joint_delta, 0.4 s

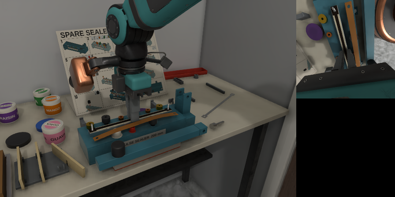R joints -24 -2 122 0 60 -79, 538 212 76, 0 0 -100, -97 -23 0, 11. Camera 33 313 379, 86 -24 -45, -27 -96 0

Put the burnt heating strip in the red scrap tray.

R500501500500499500489
